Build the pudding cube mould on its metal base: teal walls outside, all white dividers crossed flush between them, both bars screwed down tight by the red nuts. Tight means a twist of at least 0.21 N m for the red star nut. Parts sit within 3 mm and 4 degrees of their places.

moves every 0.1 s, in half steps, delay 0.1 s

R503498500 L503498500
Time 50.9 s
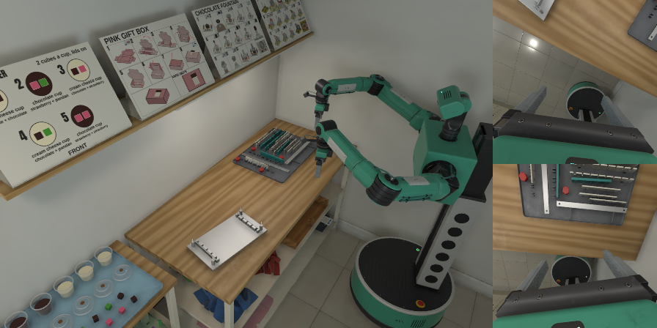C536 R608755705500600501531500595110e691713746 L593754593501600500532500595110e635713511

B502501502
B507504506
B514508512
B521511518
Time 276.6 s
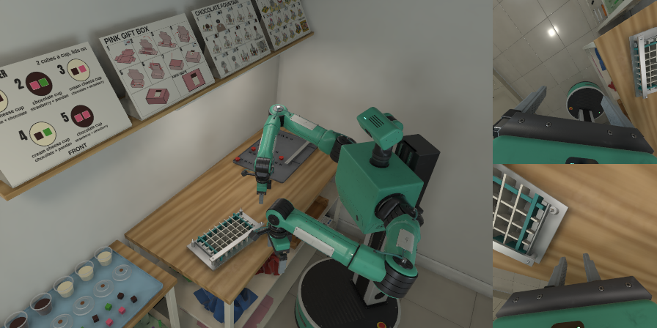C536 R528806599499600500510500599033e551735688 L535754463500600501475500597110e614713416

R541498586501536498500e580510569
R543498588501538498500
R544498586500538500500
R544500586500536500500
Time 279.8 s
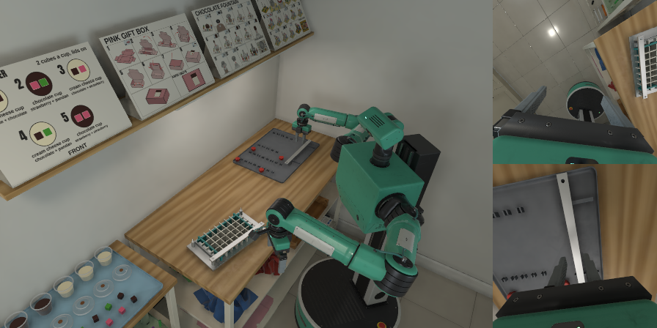C536 R591808739500600501583500444033e678759705 L535754463500600500475500597110e614713416

hold
hold
R501498498
hold
R501498496
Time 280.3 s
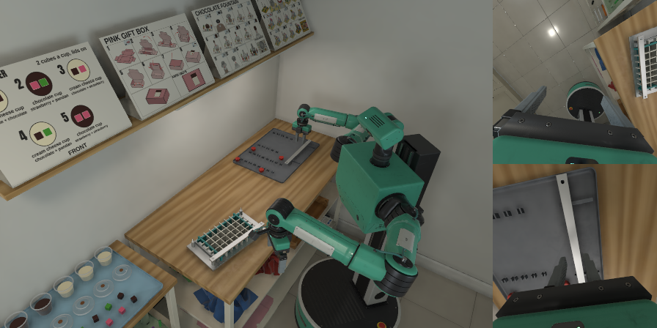C536 R591808739500600501583500444033e678759705 L535754463500600500475500597110e614713416

R502498494
hold
hold
hold
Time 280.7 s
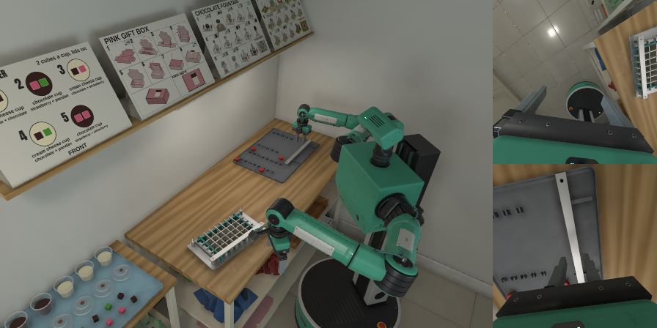C536 R591808738500600501583500444033e678759705 L535754463500600500475500597110e614713416

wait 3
R501516498
R501532498
R500544500e500520497
R503550500
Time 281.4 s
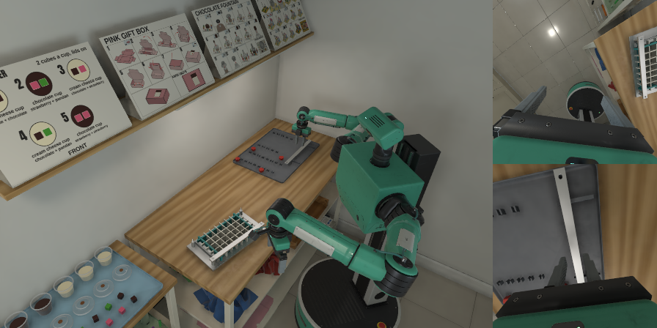C536 R591813738500600501583500445033e678759705 L535754463500600500475500597110e614713416

R503550500
R503542500
R501530498e498512499
R501522498e498510499
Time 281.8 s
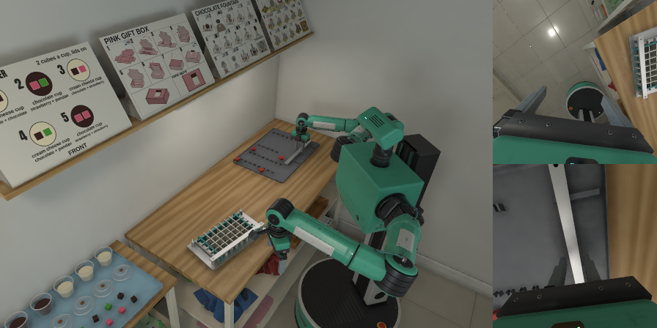C536 R591824738500600501583500445033e678763705 L535754463500600500475500597110e614713416

R503510500e498506499
hold
hold
R501498498500500500467
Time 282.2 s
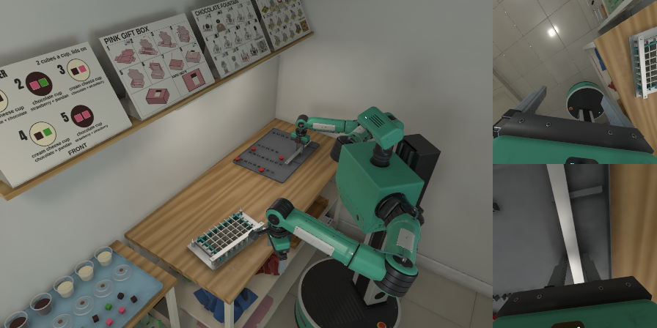C536 R591826738500600501583500445033e678764705 L535754463500600500475500597110e614713416

hold
hold
hold
R503494500
R503478500
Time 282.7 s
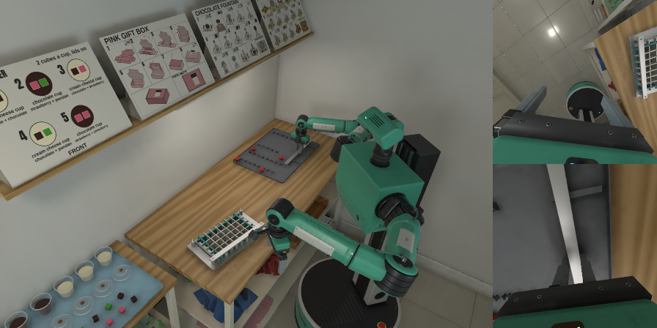C536 R591826738500600501583500445022e678764705 L535754463500600500475500597110e614713416

R501458498
R501442498e500488503
R501436498e500488503
R502444501e500486503
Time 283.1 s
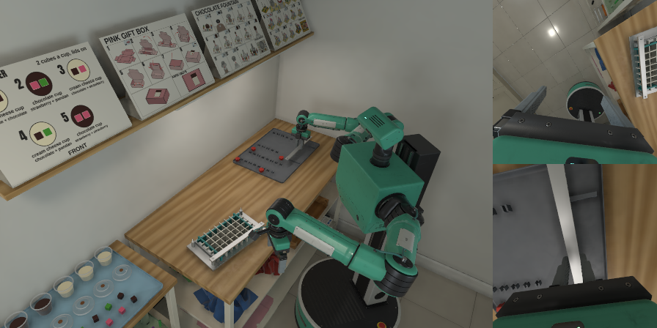C536 R591817738500600501583500445022e678762705 L535754463501600500475500597110e614713416

R502458501e496486505
R501474498e498492503
R501486498
R501490498
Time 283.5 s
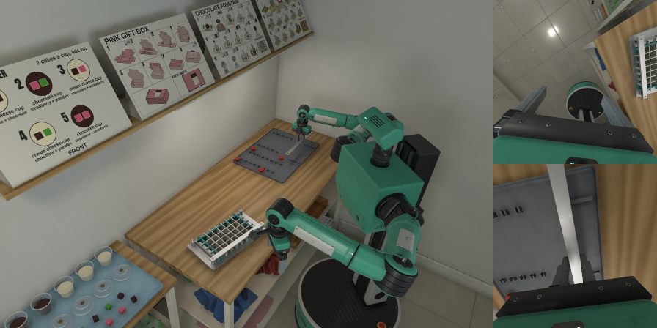C536 R591809738500600501583500444022e678759705 L535754463501600500475500597110e614713416

R503494500
hold
hold
R501498498 B501501500
B507506500
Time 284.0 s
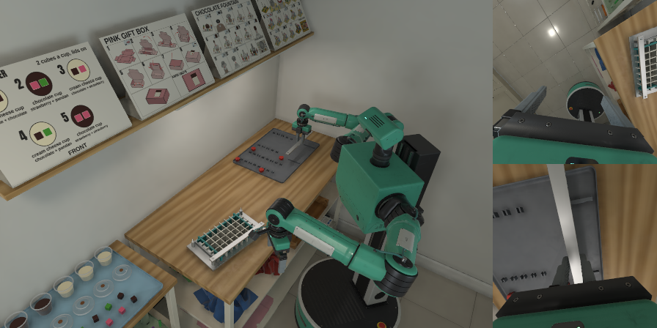C536 R591809738500600501583500445022e678759705 L535754463500600500475500597110e614713416

B518516500
B529526500
B535531500
B534530500
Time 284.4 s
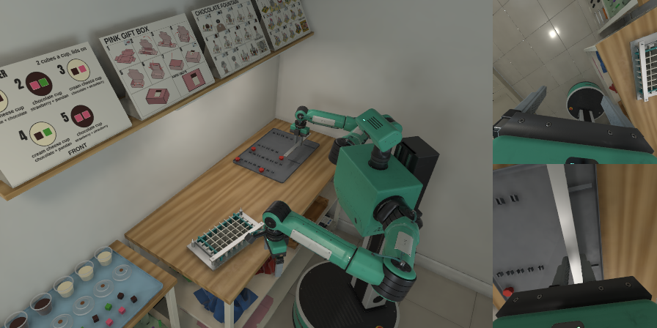C536 R586809731500600500583500444022e673759697 L530753456500600500475500597110e609713408

B527524500
B516514500
hold
hold
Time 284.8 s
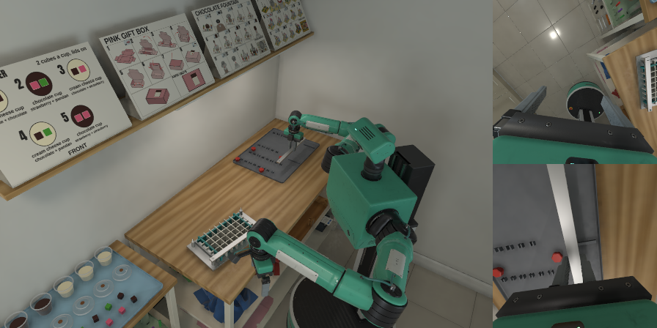C536 R576808716501600502583500445022e664759684 L520755441501600501475499597110e600713395

hold
hold
hold
hold
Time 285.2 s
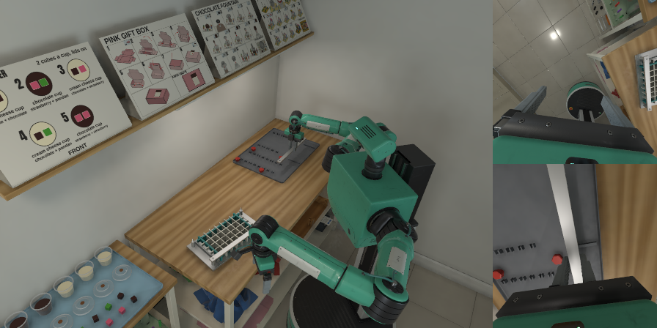C536 R577809717500600501583500444022e664759684 L521754442500600500475500597110e600713395

hold
hold
hold
hold
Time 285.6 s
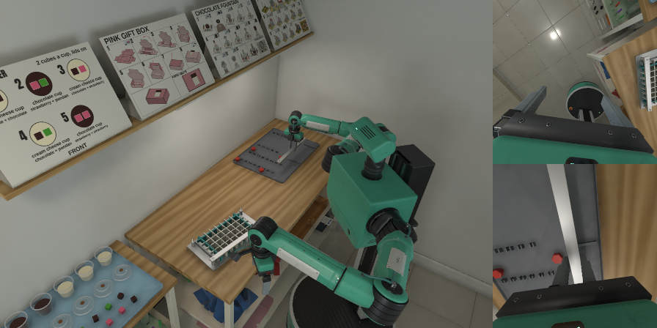C536 R577809717500600501583500445022e664759684 L521754442500600500475500597110e600713395

R486494476
R470492451500502500500
R456492430e476504514
R450494419500502500500e465508518
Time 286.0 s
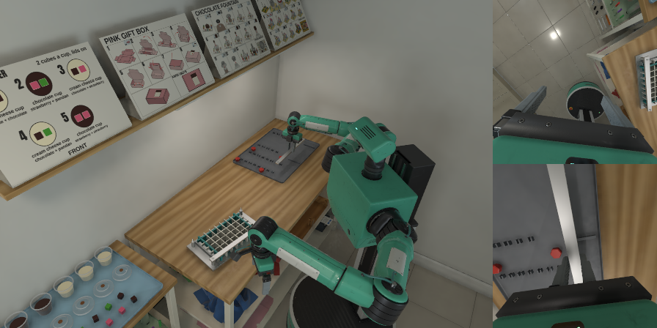C536 R573808712500600501583500444022e662758685 L521754442500600500475500597110e600713395

R445496415500504500500e460504522
R445498412e453502524
R443498411497502500500e448500527
R445496412497504500500e439498528
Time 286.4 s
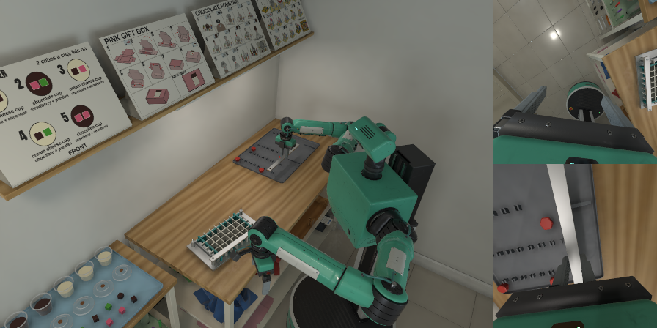C536 R561808694501600502581501442022e654759690 L521754442500600500475500597110e600713395

R443496411e429498528
R445496412500502500500e422494527
R445496412500502500500e415490527
R445498412500504500500e404488524
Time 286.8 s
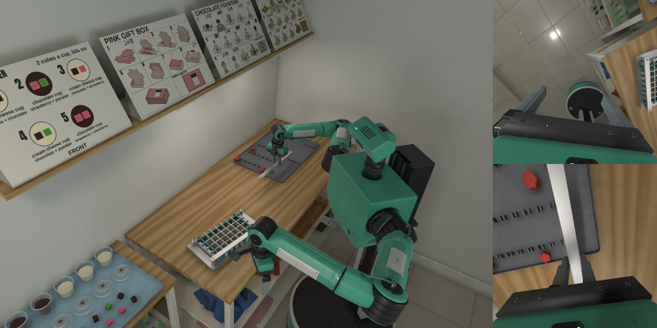C536 R548808674501600501580500440022e639758696 L521754442500600500475500597110e600713395

R445496412e400484520
R445496412499502502500e396478515
R446496414499504502500e391474508
R445496415e386472501
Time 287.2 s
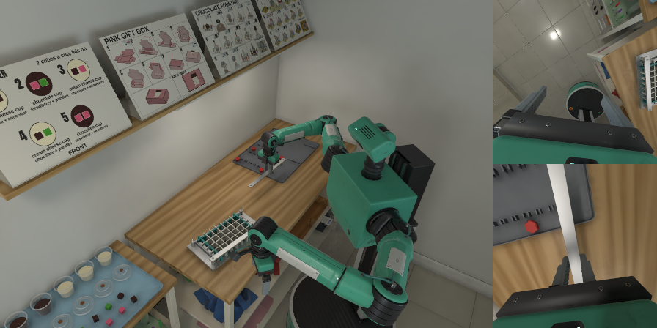C536 R536808655500600501579500438022e617755700 L521754442500600500475500597110e600713395

R443496414500502500500e380470494
R443496414500504500500
R443496414
R445498415499502502500
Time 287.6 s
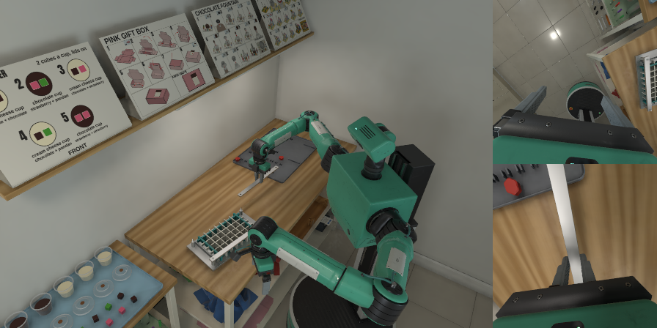C536 R523808636501600501577500436022e591748698 L521754442500600500475500597110e600713395

R446496414499504502500
R443496414
R443496414500502500500
R443498414500504500500
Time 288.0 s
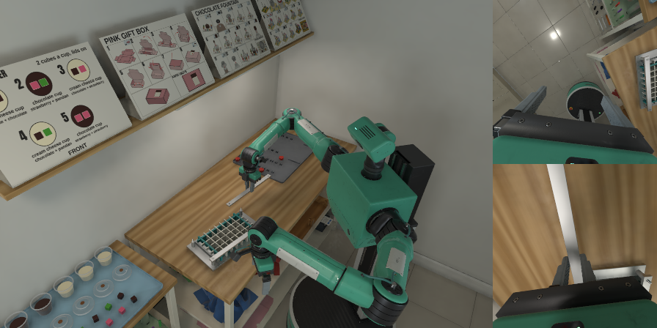C536 R510808616500600501575500434022e566741690 L521754442500600500475500597110e600713395

R443496414
R445496415499502502500e411478426
R442496415500504503500
R440496414
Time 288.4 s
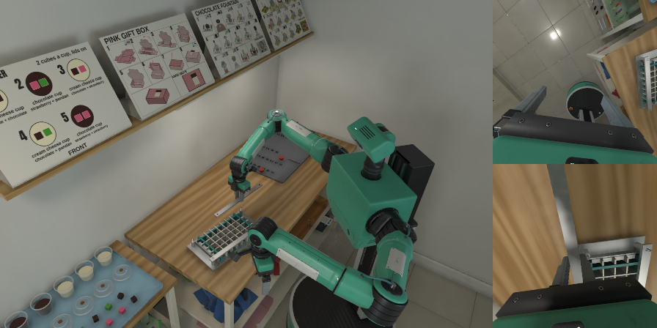C536 R498808597501600501574500433022e545736675 L521754442500600500475500597110e600713395

R444498417499502502500
R445498418499502502500
R450500425499504502500
R454502430e453496424
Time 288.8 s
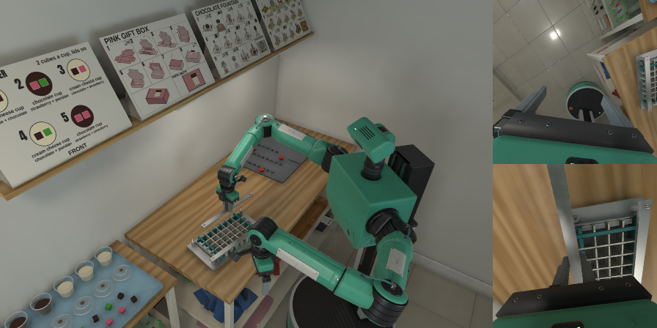C536 R485808578500600500572500431022e530734657 L521754442500600500475500597110e600713395

R464506446
R474508462502502501500
R486506479
R495504491
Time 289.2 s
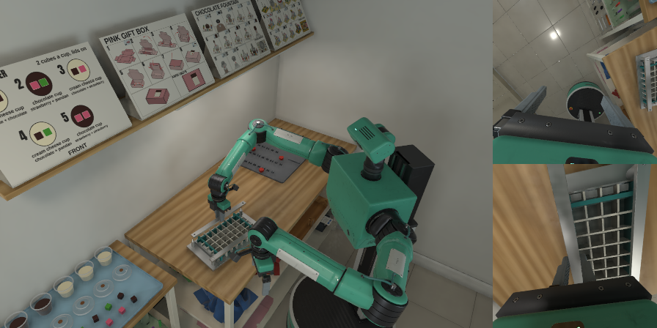C536 R476810565500600501571500429022e522734644 L521754442500600501475500597110e601713395

hold
hold
hold
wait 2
R502496504
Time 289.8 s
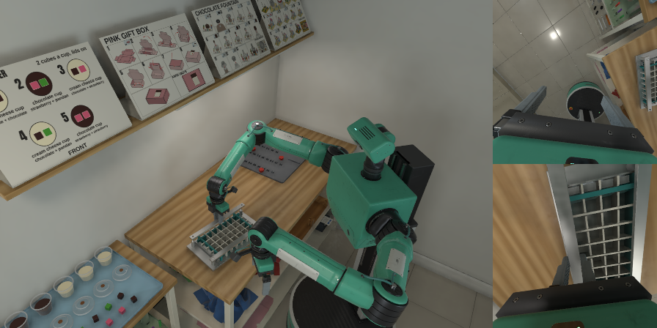C536 R475811564500600501571501429022e521735642 L521754442500600501475500597110e601713395

hold
hold
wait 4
R500504500499498502500
R497512500
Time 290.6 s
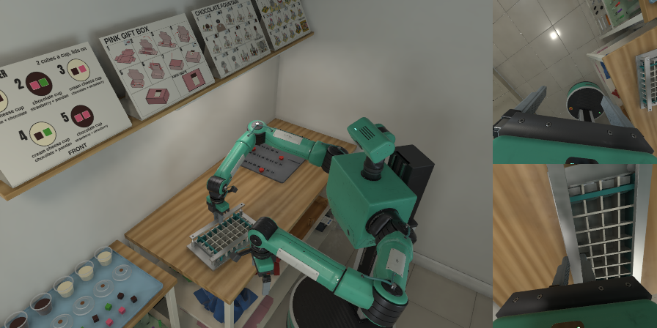C536 R475811564500600501571501429022e521735643 L521754442500600501475500597110e601713395

R497512500
R500508500
R503506500
R503506500
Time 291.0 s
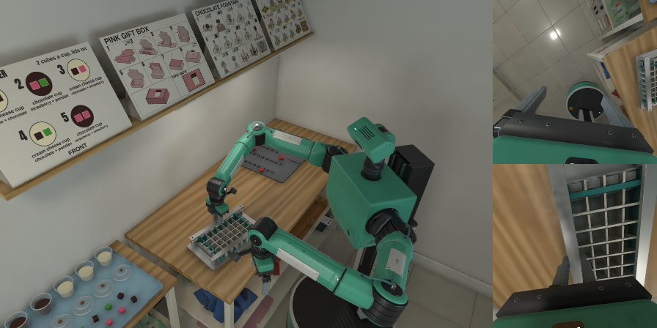C536 R474814564499600500571501430022e521736642 L521754442500600501475500597110e601713395

R503508500
R502510501
R502512501
R502512501
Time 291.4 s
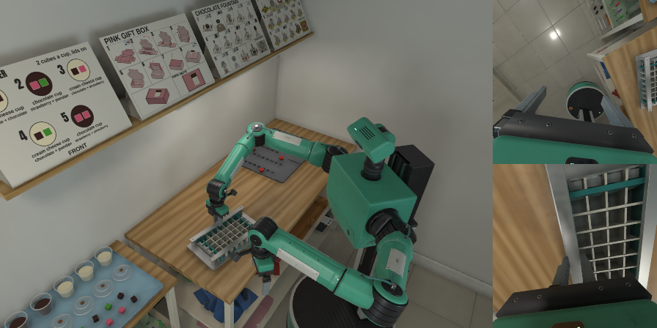C536 R475816564500600500571501430022e521737642 L521754442500600501475500597110e601713395

R502508501
R503504500
hold
hold
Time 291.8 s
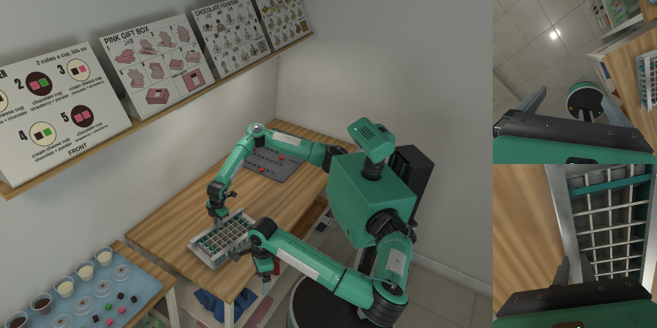C536 R475818564499600500571501430022e520738642 L521754442500600501475500597110e601713395

hold
R502500501500498500511
hold
hold
hold
